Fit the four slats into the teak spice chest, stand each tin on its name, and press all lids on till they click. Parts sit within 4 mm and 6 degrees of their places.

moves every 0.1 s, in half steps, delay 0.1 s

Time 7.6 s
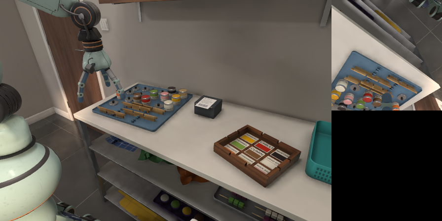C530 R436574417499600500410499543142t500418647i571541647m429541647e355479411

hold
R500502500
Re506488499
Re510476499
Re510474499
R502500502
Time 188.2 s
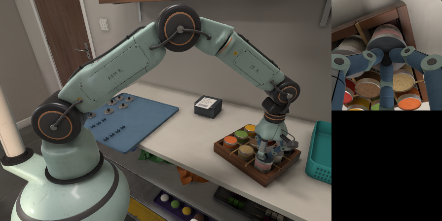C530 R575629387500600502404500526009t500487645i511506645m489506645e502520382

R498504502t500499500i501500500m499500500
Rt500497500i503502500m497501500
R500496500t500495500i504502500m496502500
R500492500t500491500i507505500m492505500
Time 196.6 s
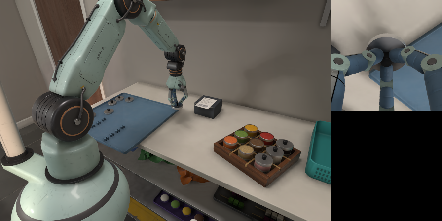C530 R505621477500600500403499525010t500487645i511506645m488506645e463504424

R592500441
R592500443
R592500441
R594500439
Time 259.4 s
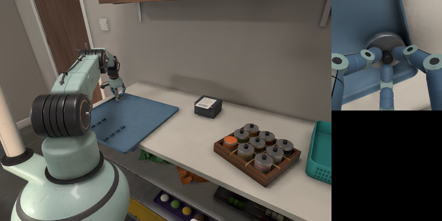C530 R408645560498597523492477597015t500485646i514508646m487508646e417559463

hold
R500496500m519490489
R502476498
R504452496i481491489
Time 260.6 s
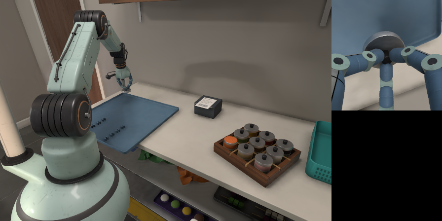C530 R428623541498597524493476597009t500487644i512506645m489506645e428520449

R578494423
R580496423
R578498423
R578500423
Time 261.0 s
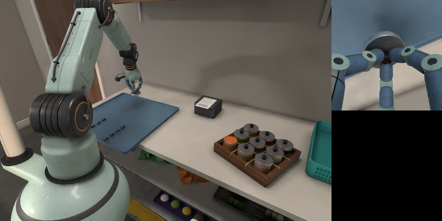C530 R446621524498597524493476597009t500487644i512506645m489506645e436508440

R580500423498502500500
R580500423
R578500423
R578500423
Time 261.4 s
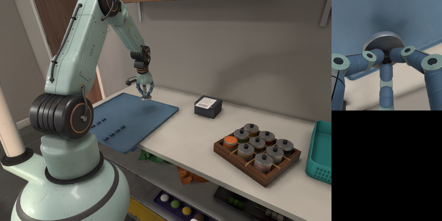C530 R463621507498597523494477597009t500487644i512506645m489506645e444501431

R578500423
R580500423
R580500423498500498500
R580502423
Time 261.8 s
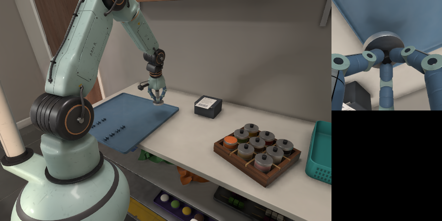C530 R480621490498597523494477597009t500487644i512506645m489506645e452497423

R578500423498502500500i481490488m519491488
R578500423
R578502423
R578500423
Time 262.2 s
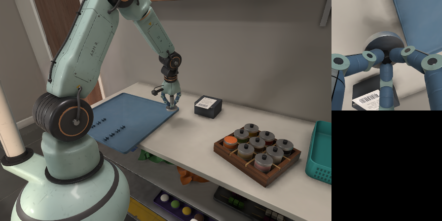C530 R498621473498597523495477597009t500487644i512506645m489506645e460495415

R580500422
R580500423498502498500
R578502423
R578500423
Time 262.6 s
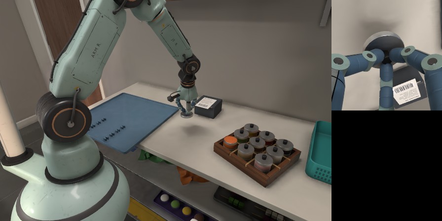C530 R515621456498597523495477597009t500487644i512506645m489506645e468496408

R578500423498500500500
R578502423
R580502423
R578504423498502498500
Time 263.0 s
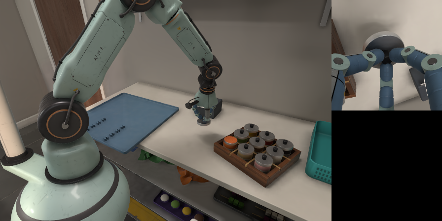C530 R532622439498597522495478597009t500487644i512506645m489506645e477499401

R576504425
R571506431
R558510445
R538514464
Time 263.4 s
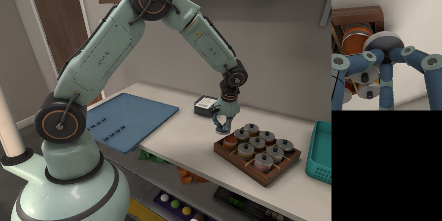C530 R549622423499598522496478597009t500487644i512506645m489506645e486504394

R518510482
hold
R500500500
hold
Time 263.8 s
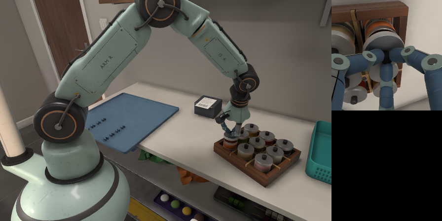C530 R554624418499598522496478597009t500487644i512506645m489506645e490507391

hold
R500510500502500500500
R502518500506500501500
R502518500
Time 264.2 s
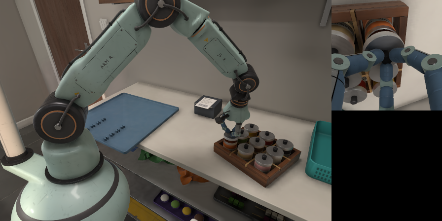C530 R554625418499597522496478597009t500487644i512506645m489506645e490507391

R500514500
R498514500
R500514500
R500518500m519492488
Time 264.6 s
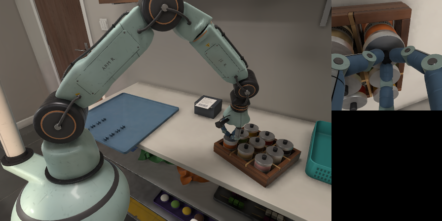C530 R554629418499597524496476597009t500487644i512506645m489506645e492509391

R500520500
R500526500500500502500
R500532500m518489488
R500530502
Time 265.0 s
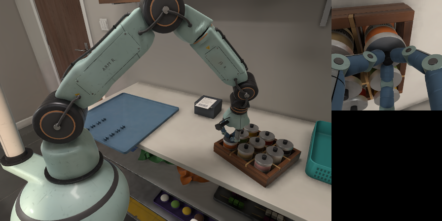C530 R554631417499597525496475597009t500489643i512507645m489507645e493510391

R500524504
R500512504
R500496504
R500486504
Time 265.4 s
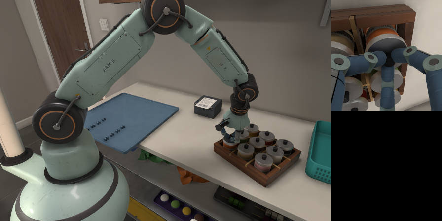C530 R554631417499597524496476597009t500490642i512508645m489508645e493511391

R500480502
R500484500t500512493i482490488m519490488
R500492500
hold
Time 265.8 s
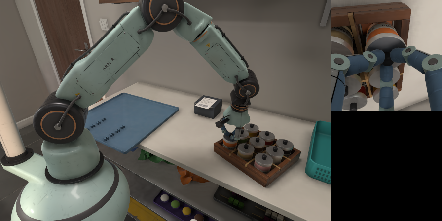C530 R554628418498597524496476597009t500489644i512507645m488506645e492509391

hold
R500506498496500498500
R498512496494500497500t500509495i486492492m515493492
R498512498t500503499i495497498m505497498
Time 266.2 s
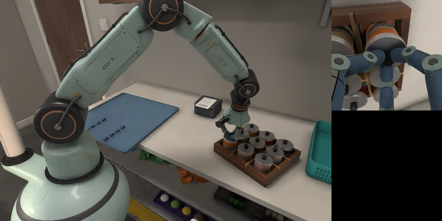C530 R555628418499597523496477597009t500489643i512507645m488506645e492509391

R500506498498500500500t500499500i501500500m499500500
R500500498t500497500i503501500m497501500
R500496500t500495499i504502499m496502499
R500490500t500491501i506504500m493504500
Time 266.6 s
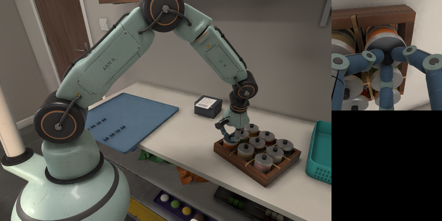C530 R554630417499598521495479598014t500487644i514508646m486507646e492509392

R500486500t500492502m494504501
R500478500t500494502
R500472500t500497502i502501501
R500480500
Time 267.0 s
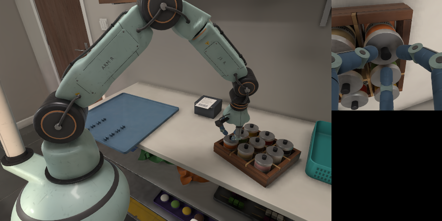C530 R554627417499598521495479598029t500478645i519511646m480511646e491508391

hold
hold
R469490507t500505500i496497500m504498500
R436480514500502500500
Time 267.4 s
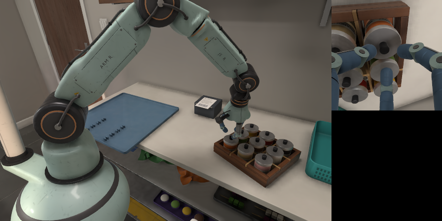C530 R554624417499598521495479598031t500477647i521512647m480511646e489506391

R414480520498504500500i496498500m504498500
R401488524496508502500t500504499i494497498m505497498
R395492526496510504500t500501500i499500500m501500500
R395496526496512504500
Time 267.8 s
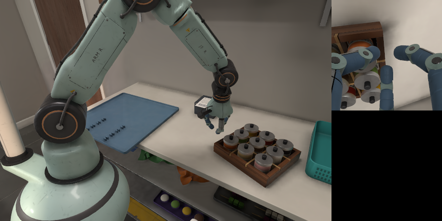C530 R537621421500598520499480598021t500482646i516509646m484509646e478497393

R395496526496514504500m499501501
R393498524496514504500
R393500524496512504500
R393500526496512504500
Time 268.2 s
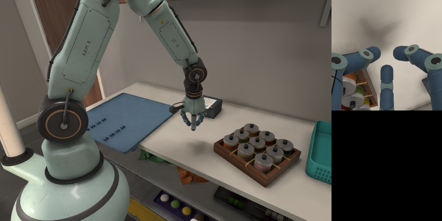C530 R514620426501599517509484598020t500482647i516509647m484509646e464489396

R395498526496514504500
R395500526498514504500
R395500526498514504500
R397500526496512504500
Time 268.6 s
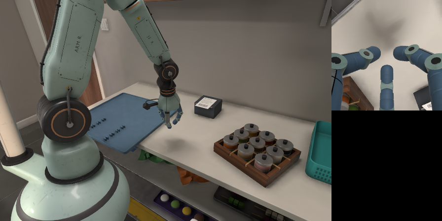C530 R490620432501599513519487597020t500482647i516509647m484509647e452484397

R395500526496512504500
R395500526496514504500
R393500526496514504500
R393500528496514504500
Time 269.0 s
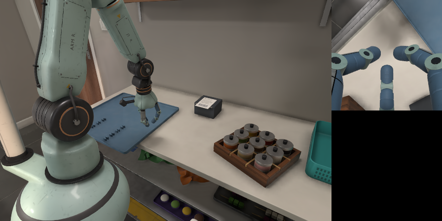C530 R467620437501600509529491595020t500482647i516509647m484509647e441481398

R393500528498514504500
R395500528498514504500
R393502526496514504500
R393506526496514504500
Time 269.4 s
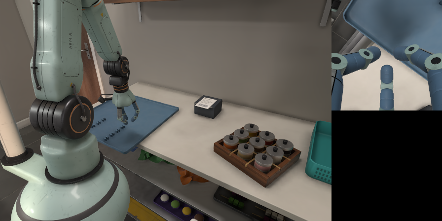C530 R444620443501600507539494592020t500482647i516509647m484509647e433480399

R393510526496514504500
R393514528496512504500
R395522528496512504500
R399530526496514502500
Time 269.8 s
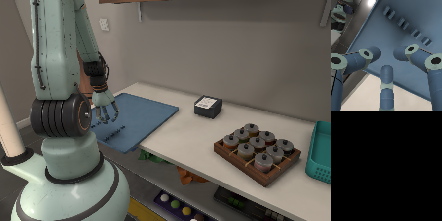C530 R421622448501600503548497587020t500482647i516509647m484509647e425482405

R405544525496512502500
R418554520498508504500
R446558515
R473554507
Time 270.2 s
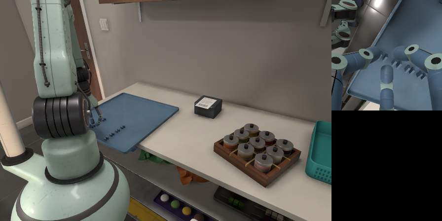C530 R399632453501600500556500583020t500482647i516509647m484509647e412491421

R490532503
hold
hold
R502500500500500500500
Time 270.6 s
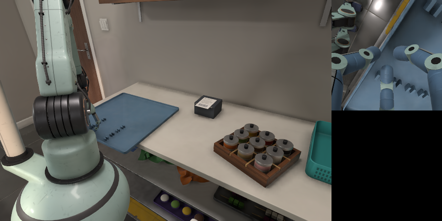C530 R396638453500600500556500583020t500482647i516509647m484509647e411494425

hold
R500504502
R502526502
R502548502t500505500i496497500m504497500
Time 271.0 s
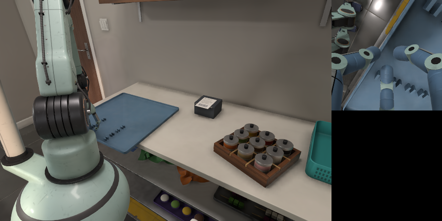C530 R397638453500600500556500583020t500482647i516509647m484509647e411494425

R502548502
R500536502t500505500i495497500m504497500
R500520500t500505500i495497500m505497500
Rt500500499i495498500m505498500
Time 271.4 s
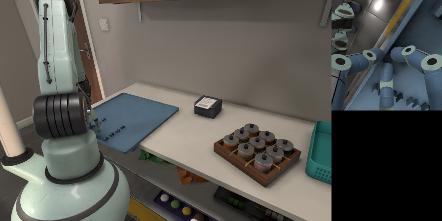C530 R397647454500600500556500583012t500486647i512507647m487507647e409501433

Ri495497500m505498500
R500504502t500499499i495497499m505497499
Ri495497500m505497500
Rm505497500
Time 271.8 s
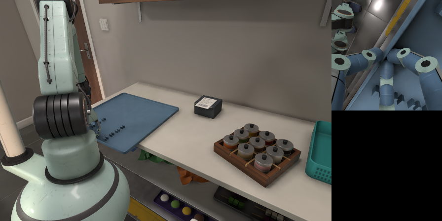C530 R397648454500600500556500583006t500486646i507504647m491505647e409501433

Rt500505498i494497497m506497497
R503504506t500516491i481490485m519489485
R509504513t500526484i470484472m529483472
R514502521t500528481i468484468m532483469
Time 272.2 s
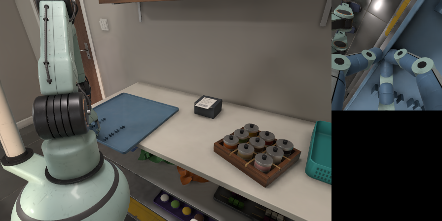C530 R397648454500600500556500583001t500486646i505501646m494502646e409501433

R519500530i468485470m531485471
R525500537t500527482
R526500543
R530498547
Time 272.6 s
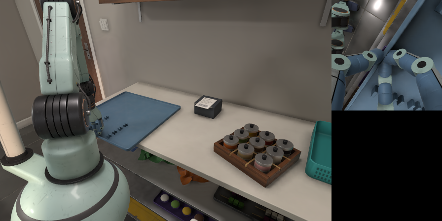C530 R401648459500600500556500583000t500487645i504500645m495500644e412503435

R533498552
R533500552i469484470
R533498552t500527483
R533498552
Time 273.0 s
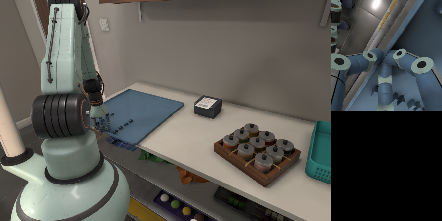C530 R407648469500600500556501583000t500487645i504500645m495500644e416505438

R533500552
R531498551
R531498549
R528498545
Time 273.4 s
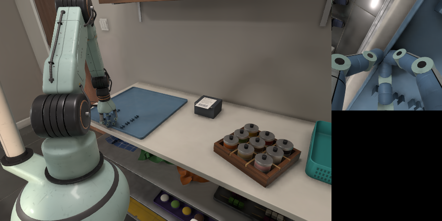C530 R414648479500600500556501583000t500487645i504500645m495500645e420508441

R526498541
R521498532
R516498526
R510498519
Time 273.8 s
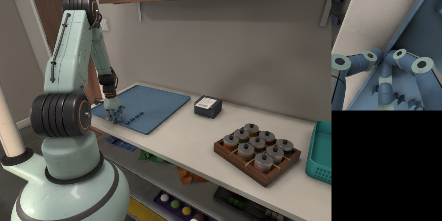C530 R419649487500600500556501583000t500487645i504500645m495500645e424511443

R507498513t500521488i475487479m525488480
R503498506t500507496i491495494m509495494
Rt500499500i501500500m499500500
Rt500497500i502501500m497501500
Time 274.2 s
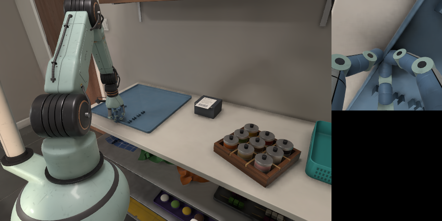C530 R420648490500600500556500583000t500487646i505500645m495501645e424512444

Rt500496500i504502500m496502500
Rt500494500i509506500m493505500
Rt500494500i509507501m493506501
Rt500499500
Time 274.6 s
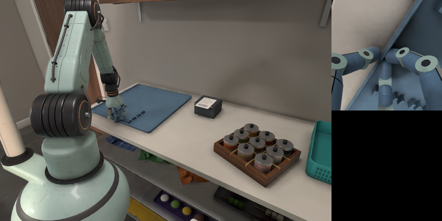C530 R421648490500600500556500583009t500482646i509503645m490503645e424512444

Rt500503500m497503501
Rm499502501
hold
Ri501501500
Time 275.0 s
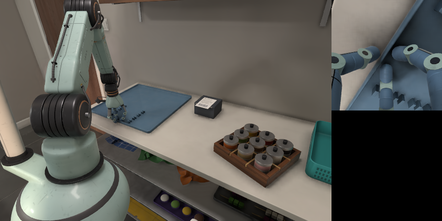C530 R421648490500600500556500583019t500482646i515508646m485508646e424512444

Ri500501500m499501500
R500496500
R500474496m499502500
R501446488t500493500i506503500m494504500
